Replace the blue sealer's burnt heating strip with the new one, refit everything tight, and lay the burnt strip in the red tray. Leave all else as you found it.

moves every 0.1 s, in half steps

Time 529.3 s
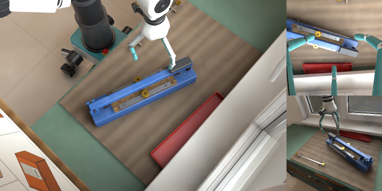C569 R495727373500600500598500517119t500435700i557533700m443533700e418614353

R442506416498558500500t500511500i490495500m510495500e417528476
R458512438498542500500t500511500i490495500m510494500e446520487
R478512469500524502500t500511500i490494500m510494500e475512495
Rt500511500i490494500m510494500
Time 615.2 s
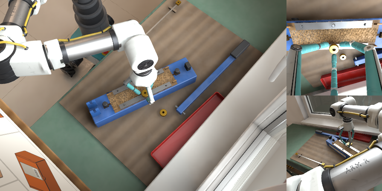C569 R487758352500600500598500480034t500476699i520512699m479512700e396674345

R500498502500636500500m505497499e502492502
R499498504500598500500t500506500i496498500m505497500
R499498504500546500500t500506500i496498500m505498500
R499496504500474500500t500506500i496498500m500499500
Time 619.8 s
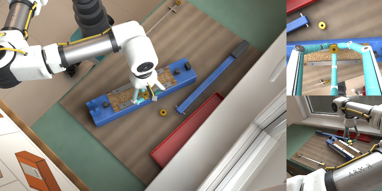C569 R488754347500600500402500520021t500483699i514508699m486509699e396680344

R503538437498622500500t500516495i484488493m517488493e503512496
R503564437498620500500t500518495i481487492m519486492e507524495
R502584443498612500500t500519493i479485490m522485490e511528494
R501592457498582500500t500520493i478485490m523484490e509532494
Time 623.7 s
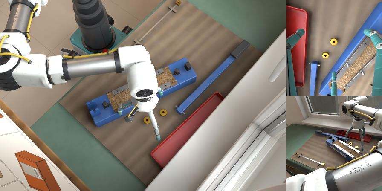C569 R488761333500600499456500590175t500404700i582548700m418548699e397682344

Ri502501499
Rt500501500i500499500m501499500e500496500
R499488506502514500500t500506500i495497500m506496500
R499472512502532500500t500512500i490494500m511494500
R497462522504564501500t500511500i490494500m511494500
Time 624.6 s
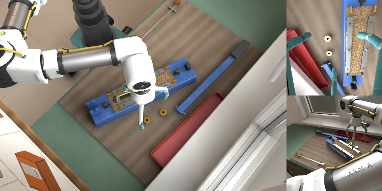C569 R487754339501600504522496598134t500426700i564537700m438536699e394678344

R488484549509640496500t500511500i490494500m511493500
R487486550507640495500t500511500i490494500m511493500
R487490550506640493500t500511500i490494500m511494500e456506503
R487492550506640493500t500511500i490494500m511494500e462502504
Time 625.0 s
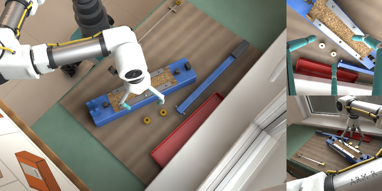C569 R486752347508600504585491552104t500440700i552530700m452528699e388678345

R487494552504640491500t500511500i490494500m511494500e464502505
R487496552502640490500t500511500i490494500m510494494e473500504
R489500555500640492500t500512496i490494495m510494483e487494503
R491504553498638491500t500512487i490494486m510494473e504488503
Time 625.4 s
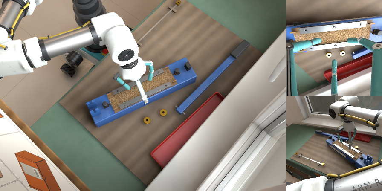C569 R484752355513599496596486475073t500455699i539522699m467519692e383677346

R493506554495636493500t500512477i490494476m510494475e520484500
R494512548495620493500t500512473i490494474m507496485e528480502
R496516538497596495500t500510481i492496482m502499495
R497516524499564496500t500503491i497499492m501499499
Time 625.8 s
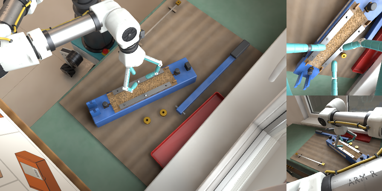C569 R483754362510598485556481419043t500472669i524514669m477513668e388673346

R497510514498534498500t500502498i498499498
Rt500501500
Rt500502500
hold
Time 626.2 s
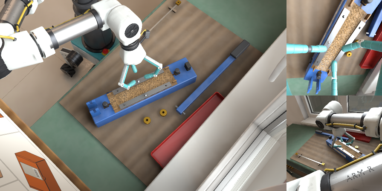C569 R482755363509598483543480412040t500474667i523513667m477513668e390673346

hold
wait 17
R500514502
R502534502
R500552502
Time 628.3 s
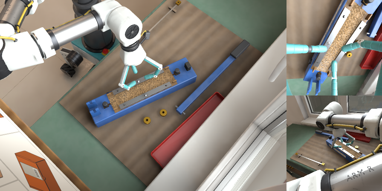C569 R482758363509598483543481412040t500474667i523513667m477513668e390674346

R500558502
R499556504
R499550504
R499534504500500500500
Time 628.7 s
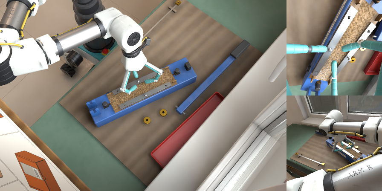C569 R482767363509598483543481412040t500474667i523513667m477513668e392678345

hold
hold
Rt500503500i498499500m503499500
Rt500505500i496498500m505498500
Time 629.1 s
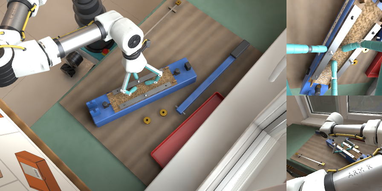C569 R482770363508598483543481412038t500475667i522513667m478513668e392679344

Rt500505500i496498500
Rt500499500i496498500m504497500
Rt500499500i496497500m504497500
Ri496497500m504497500
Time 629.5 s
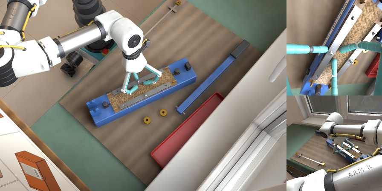C569 R482770363508598483543481412029t500476668i517510667m483509667e392679344

Ri496498500m504498500
Ri496498500m504498500
Ri496498500m504498500
Ri496498500m504498500
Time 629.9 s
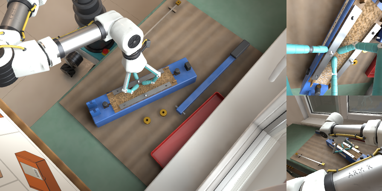C569 R482770363508598483543481412021t500476668i512507667m488507667e392679344

Ri496498500m504498500
Ri496498500m504498500
Ri496497500m504497500
Ri496497500m504497500
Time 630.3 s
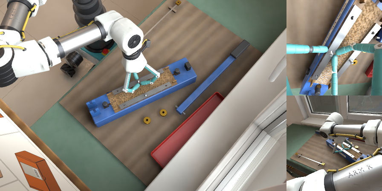C569 R482770363508598483543481412015t500476668i508505667m493505668e392679344

Ri496497500m504497500
Ri496497500m504497500
Rt500503499i498499499m502498499
Rt500505497i496497496m504497496
Rt500507497i494496495m506496495
Rt500506497
hold
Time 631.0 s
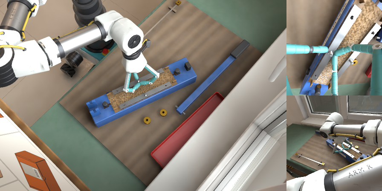C569 R482770363508598483543481412011t500477667i505504667m495504667e392679344

hold
R500494502496500497500
R500490502493500496500
R499488504491500496500e494496501
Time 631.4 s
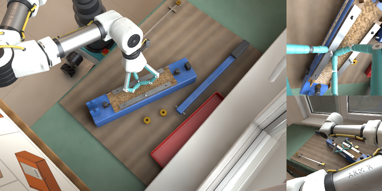C569 R482769363509598481543479412010t500477667i505504667m495504667e392679344

R501486504491500496500t500506498e498494502
R501486504493500496500e496496501
R498486502e491496502
R498486502e490502500
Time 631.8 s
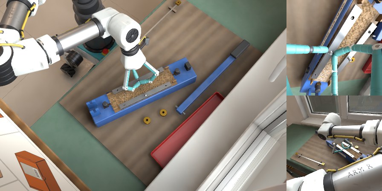C569 R482767363511597477543474413010t500477667i505504667m495504667e392678345

R500488502e494500501
R502490502
hold
hold
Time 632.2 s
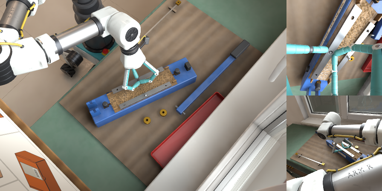C569 R483766363511597477543474413010t500477667i505504667m495504667e391677345

R499496504
hold
R499496504
R500492502
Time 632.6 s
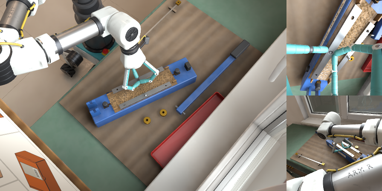C569 R482766363511597477543474413010t500477667i505504667m495504667e391677345

R500486502
R500480502
R499478504
R499480504
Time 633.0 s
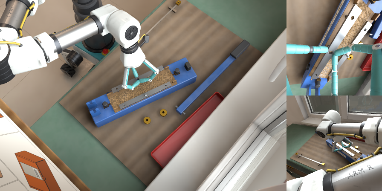C569 R482763363511597477543474413010t500477667i505504667m495504667e391676345

hold
hold
hold
hold
R510492520500502500500
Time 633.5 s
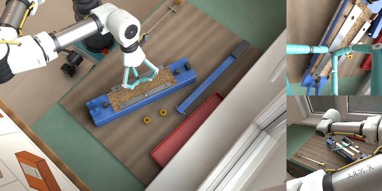C569 R482763363511597477542474413010t500477667i505504667m495504667e391676345

R522490539
R544498573500504502500e580468507
R560510596502506502500e614464514
R572522615502508502500e639466521
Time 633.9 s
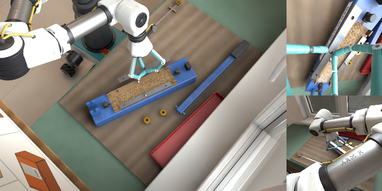C569 R490763374510597477540475412010t500477667i505504667m495504667e402671346

R575530622504508503500e647478529
R574534624504508501500e649492537
R576538624504508501500e646502543
R574542624504508501500e643512550
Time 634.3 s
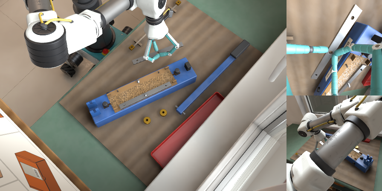C569 R502769394508597478536477410010t500477667i505504667m495504667e428668353

R575546622502508500500
R573548618502508500500
R570550615502508498500e619530566
R557550598504506499500
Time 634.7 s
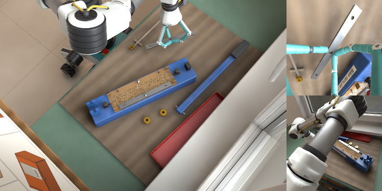C569 R514778414505597478532478408010t500477667i505504667m495504667e452672364

R544546575502504498500
R525538544
R512530521
hold
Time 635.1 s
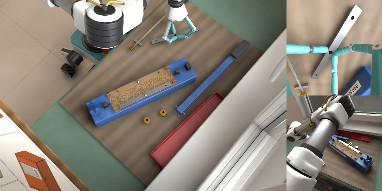C569 R519785421505598479531478407010t500477667i505504667m495504667e462676370

R499508504
hold
hold
hold
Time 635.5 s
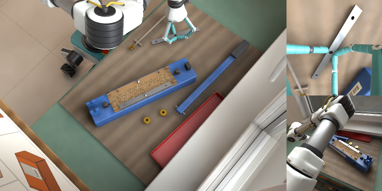C569 R519785421506598479531479407010t500478666i505504667m495504668e462677370

hold
R500500502500502500500t500503499i501499498m500499498
Rt500499501i510504500m490504500
Rt500496501i517508500m483508500
Ri517508501m483508501
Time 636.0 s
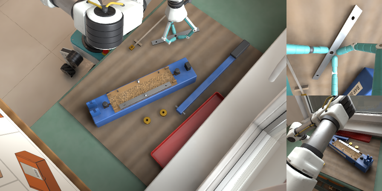C569 R519785421506598480530479407022t500478666i513508667m487508667e462677370

Rt500495502m489506500
Rt500495502i503502500m496502500
Rt500495503m500500499
R498488502t500494503m501500500
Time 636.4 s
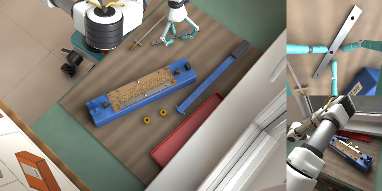C569 R519785421506598480530479407039t500476666i523513667m477513667e462677370

R498470502
R491450484500498500500
R479434453500496500500t500501500
R464430419500494500500t500503499e410458444
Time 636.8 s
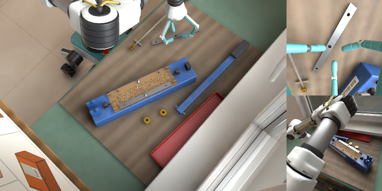C569 R518779419506598480531479407042t500471669i523513667m477513667e458674368

R452432390500494500500e383464433
R445440374500494500500e368472429
R440446365500492502500
R441452361500492502500
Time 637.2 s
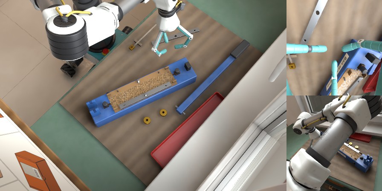C569 R509768398507598481534479408040t500474668i523513667m477513667e437668356

R439456361502492502500
R440462359502492500500e360516456
R440466359500492500500e360518465
R439472361500492500500e372522475
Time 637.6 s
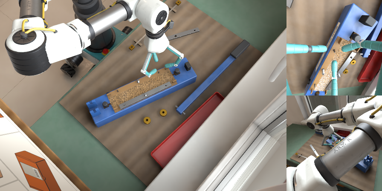C569 R499762374508598483539481410040t500474668i523513667m477513667e413670348

R439480363500492500500e381532481
R446494376500494502500
R459510405
R473516441498496502500
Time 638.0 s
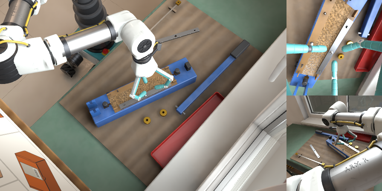C569 R490761353508598484542482411040t500474668i523513667m477513667e396675345

R487512473
hold
hold
hold
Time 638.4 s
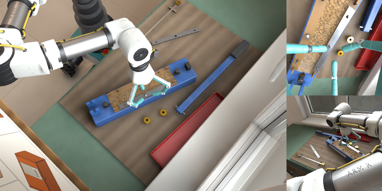C569 R489762349508598483544481412040t500474668i523513667m477513667e394677345

R502514502500502500500
R502528502
R500540502
R500540502
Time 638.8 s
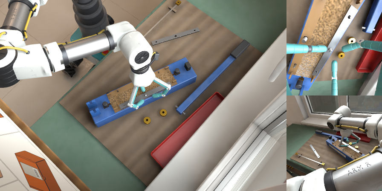C569 R489767349508598483543481412040t500474668i523513667m477513667e394679344

R499526504
R499514504
hold
Rt500501501i498499500m502498500
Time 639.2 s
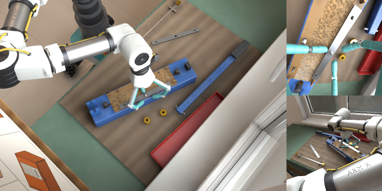C569 R489769349508598483543481412038t500476666i523513667m478513667e395680344

Rt500503501i496497500m504497500
Rm504497500
Rt500498501i496498500m504498500
Ri496498500m504498500
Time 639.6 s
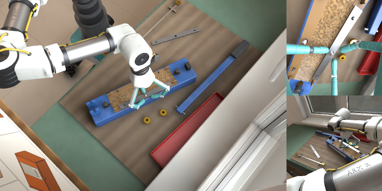C569 R489770349508598483543481412029t500478666i518510667m482510667e395680344

Ri496498500m504498500
Ri496498500m504498500
Rt500498502i496498500m504498500
Ri496498500m504498500
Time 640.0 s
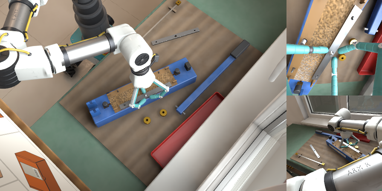C569 R489770349508598483543481412022t500478665i513508667m487508667e395680344

Ri496497500m504497500
Ri496497500m504497500
Ri496498500m504497500
Ri496498500m504497500
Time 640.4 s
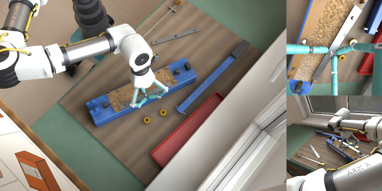C569 R489770349508598483543481412015t500478666i508505667m492505668e395680344

Ri496497500m504497500
Ri496497500m504497500
Ri496497500m505497500
Ri500499499m501499499
Rt500502500i497497498m503497497
Rt500504499i495496496m505496495
hold
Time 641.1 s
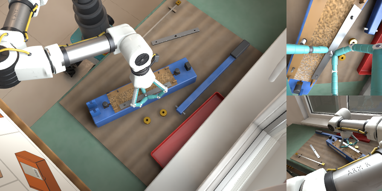C569 R489770349508598483543481412011t500477666i505504667m495504667e395680344

Rt500504499i495496497
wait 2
R497498504495500497500
R497494504493500496500
R497490504489500496500
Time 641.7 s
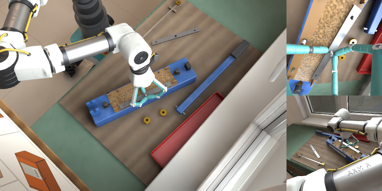C569 R489769349509598481543479412011t500478666i505504667m495504667e394681344

R499488504489500496500e492496500
R499486504e494496501
R499484504e495492503
R500486502
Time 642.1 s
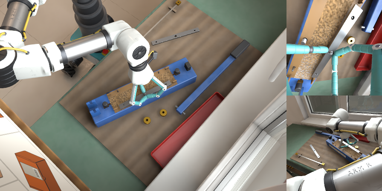C569 R489767349511597477542474413011t500477666i505504667m495504667e394679344

R500488502
hold
hold
hold
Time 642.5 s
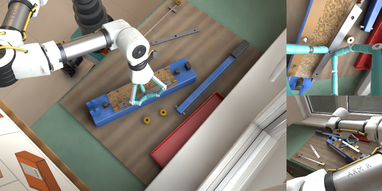C569 R489766349511597477542474413010t500477666i504504667m495504667e393679344

hold
hold
hold
R501490504
R501482504
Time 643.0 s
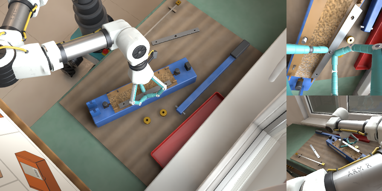C569 R489766349511597477542474413010t500477666i504504667m495504667e393679344

R501476504
R500476502
hold
R498490502
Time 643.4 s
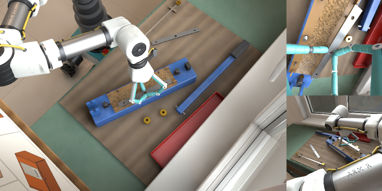C569 R489763349511597477542474413010t500477666i504504667m495504667e393678345

hold
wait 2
R500492492
R499488473500498500500
R496500442502494502500
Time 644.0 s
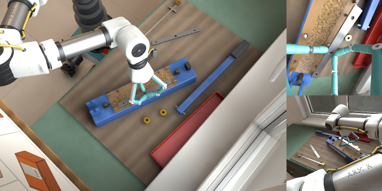C569 R489762347511597477543474413010t500477666i504504667m495504667e392678345

R494520413503490505500
R492544390505488507500e487524495
R492558380505486505500e497530493
R492570380505486505500
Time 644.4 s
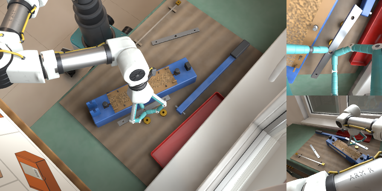C569 R488768331509598480549478415010t500477666i504504667m495504667e391681344

R493574386503488505500e512550490
R493572407501490504500
R496562432501494504500
R498546463500496502500
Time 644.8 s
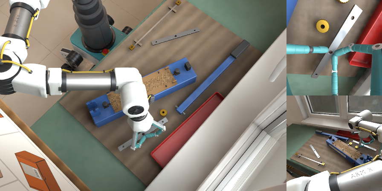C569 R487781314507598483555482418010t500477666i504504667m495504667e393688343

R499530485
R498516500
hold
hold
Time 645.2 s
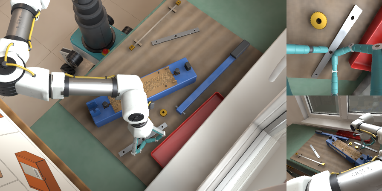C569 R487785312507598483555482419010t500477666i504504667m495504667e394690342

hold
Ri498497498m503497497
Rt500501500i506502500m495502499
Rt500498501i515507501m486507500
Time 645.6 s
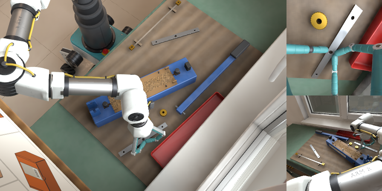C569 R487785312507598483555482419014t500477666i507505667m493505667e394690342

Rt500497501i517509501m483509501
Rt500496501i513507500m486507501
R500498502i506503500m494503500
Rt500497501
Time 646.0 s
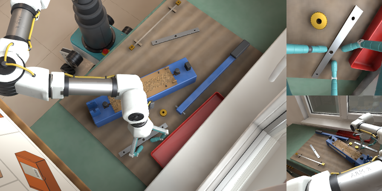C569 R487785312507598483555482419039t500475667i523513667m477513667e394690342

hold
R500490502
R499476504
R500452502t500498501
R499432504t500501500e495478503
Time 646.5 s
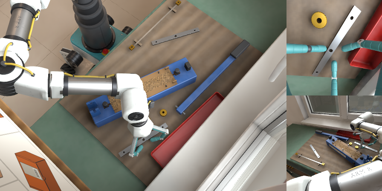C569 R487782312507598483555482419040t500473668i523513668m477513667e393689342

R499426504
R499432504
R500452502
R500472502
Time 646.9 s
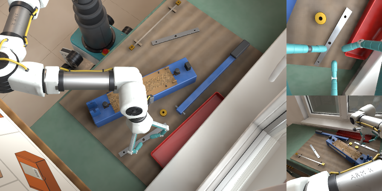C569 R487771312508598483555482419040t500474668i523513668m477513667e392685343

hold
hold
hold
hold
Rt500497504i502501504m498501504
